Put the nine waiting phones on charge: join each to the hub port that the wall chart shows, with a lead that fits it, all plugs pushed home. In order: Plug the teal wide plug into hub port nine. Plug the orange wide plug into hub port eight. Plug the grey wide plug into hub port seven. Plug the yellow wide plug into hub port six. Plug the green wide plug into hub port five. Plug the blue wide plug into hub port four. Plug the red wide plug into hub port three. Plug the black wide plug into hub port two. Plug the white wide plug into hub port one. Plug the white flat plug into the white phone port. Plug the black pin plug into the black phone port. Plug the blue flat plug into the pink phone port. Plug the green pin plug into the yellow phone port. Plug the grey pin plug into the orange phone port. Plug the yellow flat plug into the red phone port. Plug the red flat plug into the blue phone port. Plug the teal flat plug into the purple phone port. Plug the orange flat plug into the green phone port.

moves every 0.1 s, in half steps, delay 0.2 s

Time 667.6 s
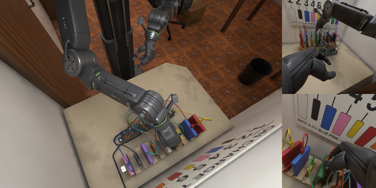C564 R529641274528595513542499409000t515535603i513552607m506538552r492536547l482535543e445607334 L493637356429566476460490591012t512478605i513443605m505464562r491466556l482467550e542635453

Ri505474489
Rt500515494i504475490
hold
Rt500515494i504476491
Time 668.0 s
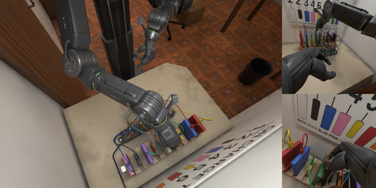C564 R529641274528595513542500409000t515533604i513551607m506538552r492536547l482535543e445607333 L493637356429566476460490591012t512478605i513443605m505464562r491466556l482467550e542635453

Ri504477491
hold
Rt500514494
R499508504500500500500t500515494i503476491
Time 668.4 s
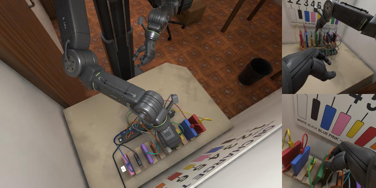C564 R529641274528595513542500409000t515533604i514551607m506538552r492536547l482535543e445607333 L493637356429566476460490591012t512478605i513443605m505464562r491466556l482467550e542635453

R500508506495500497500
R498506509493500496500t500516494
R496506509490500494500
R496508507490500494500
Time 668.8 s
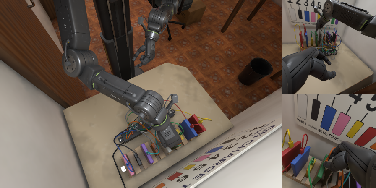C564 R529641274529595511542498409000t514532604i513550607m506538552r492536547l482535543e445607334 L493637356429566476460490591012t512478605i513443605m505464562r491466556l482467550e542635453

R498510507
hold
hold
hold
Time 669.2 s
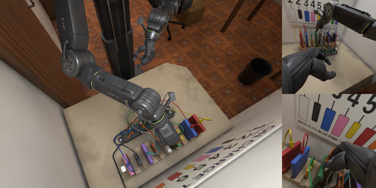C564 R528641275532595506542492410000t514532604i513550607m506538552r492536547l482535543e442609335 L493637356429566476460490591012t512478605i513443605m505464562r491466556l482467550e541635453

R499510504t501520492i505474489m500500501
R500510506t502528486i507465481
R500512506t503529485i508464480
hold
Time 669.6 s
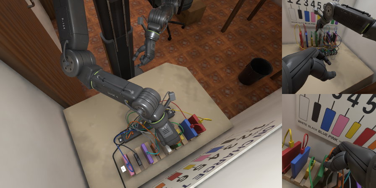C564 R528641275532595506542491410000t514532604i513550607m506538553r492536547l482535543e442610335 L493637356429566476460490591012t512478605i513443605m505464562r491466556l482467550e542635453

R500514506
hold
hold
R499506504t502527487i507466482m500500499
R499500502t501524488i506469484
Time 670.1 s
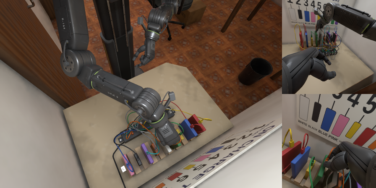C564 R528642275532595506542491410000t514532604i513550607m506538553r492536547l482535543e442610335 L493637356429566476460490591012t512478605i513443605m505464562r491466556l482467550e542635453

R499498502t500517493i504476490m500500502r500500501l500500501
Rt499503498i501492496m500499506r500498506l500499502
Rt498493500i499504498m500500506r500498505l501498506
Rt499492500i499505498m500499507r500499507l500499504
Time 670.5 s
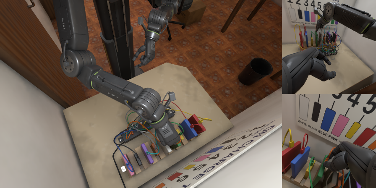C564 R528641275532595506542492410000t514532604i514550607m506538554r492536547l482535543e442610335 L493637356429566476460490591012t512478605i513443605m505464562r491466556l482467550e542635453

Rt499492501i500506499m500499504r500500506
R501500502t500496500i500504499m500499503r500500505l500500501
Rt500499500r500500504l500500501
R500498500l501499502
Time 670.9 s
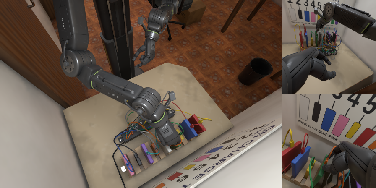C564 R528641275531595506542492410010t513523605i513556605m506536561r492534555l482534548e442610335 L493637356429566476460490591012t512478605i513443605m505464562r491466556l482467550e541635453

R498482499
R495462497i499499501
R490434494
R488416493r500500499e489468476
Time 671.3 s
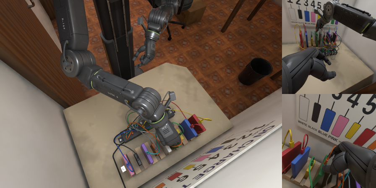C564 R528640275531595506542492410011t513523604i513557604m506536562r492533557l482533550e442609335 L493637356429566476460490591012t512478605i513443605m505464562r491466556l482467550e541635453

R486412494i500498500
R486422496r500500498
R491450498
hold
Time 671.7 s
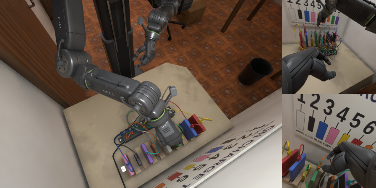C564 R526627273532595506542492410010t513523604i512556605m506536562r492533557l482533550e440605332 L493637356429566476460490591012t512478605i513443605m505464562r491466556l482467550e541635453

R501492502
hold
hold
hold
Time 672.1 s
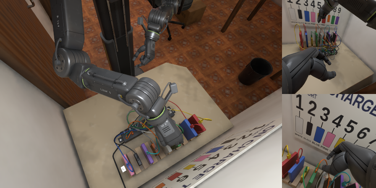C564 R525623273532595506542492410010t513523604i512555605m506536562r492534556l482533550e440603330 L493637356429566476460490591012t512478605i513443605m505464562r491466556l482467550e541635453

R496480514496500499500t500494500i500506500
R491464525493500498500t500489500i500511500
R480448547487502497500t500487500i500513500
R471444568482504497500i500509500
R465448589478504496500
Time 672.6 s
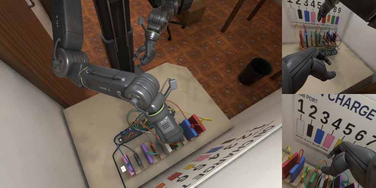C564 R525619275532595504542490410021t513516604i512563606m506536562r492534556l482533550e438603330 L493637356429566476460490591012t512478605i513443605m505464562r491466556l482467550e541635453

R460458603476504496500
R461472604478504496500
R463482600480504495500
R470490587482504497500
